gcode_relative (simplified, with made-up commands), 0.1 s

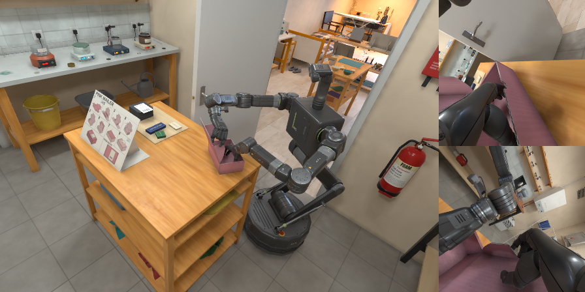R 620 46 1040, 30 33 -89, -39 90 20, 30, tips 15 14 124, 16 74 126, 6 44 74, -10 40 66, -22 39 60. L 512 0 866, 27 -3 -96, -1 100 -3, 96, tips 15 11 122, 21 -101 125, 4 -106 125, -12 -107 122, -28 -103 103. Base. Camera 1000 1014 1807, -30 -74 -60, -95 30 11

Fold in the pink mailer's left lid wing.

T1 G91 G1 X-2.1 Y-0.4 Z14.6 A0.0 B0.0 C0.0 S27.7
T1 M100 (index) -1.3 1.2 0.2
T2 G91 G1 X0.0 Y0.0 Z0.0 A0.0 B0.0 C0.0 S84.7
T2 M100 (index) -0.7 1.0 0.1
